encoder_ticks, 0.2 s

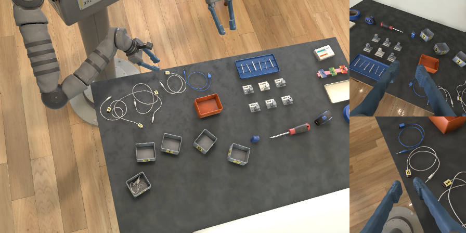R joints 58 22 -91 131 52 -90 -97, 371 100 875, 40 51 -76, 79 -62 0, 26. L joints -2 77 16 140 82 -82 -115, 493 360 1097, 78 -10 -61, -13 -99 0, 36. Camera 941 -390 2226, -22 28 -93, 60 80 10
2712,2303,1011,3535,2645,1027,940,26,2025,2919,2234,3646,2978,1115,744,36

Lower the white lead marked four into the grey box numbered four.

2708,2297,1009,3520,2638,1038,932,26,2025,2919,2234,3646,2978,1115,744,36
